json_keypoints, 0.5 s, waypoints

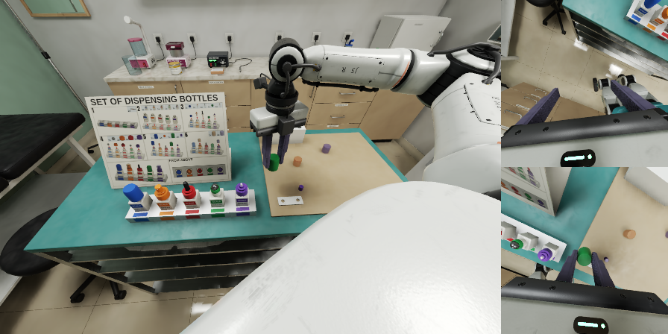R 385 -312 137, 0 -1 -100, -24 -97 1, 34. L 330 310 250, 0 0 -100, 0 -100 0, 128. Base. Head -36 46. Camera 135 -47 481, 56 -41 -72, -59 -81 0
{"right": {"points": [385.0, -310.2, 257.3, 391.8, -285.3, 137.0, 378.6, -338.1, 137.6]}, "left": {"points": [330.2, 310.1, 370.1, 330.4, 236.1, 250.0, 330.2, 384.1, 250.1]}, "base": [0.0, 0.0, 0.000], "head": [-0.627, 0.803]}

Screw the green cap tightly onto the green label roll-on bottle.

{"right": {"points": [417.0, -156.4, 280.6, 409.6, -133.7, 160.5, 425.5, -179.6, 160.7]}, "left": {"points": [330.1, 310.0, 370.2, 330.2, 235.9, 250.3, 330.0, 383.9, 250.2]}, "base": [-0.2, 0.0, 0.000]}
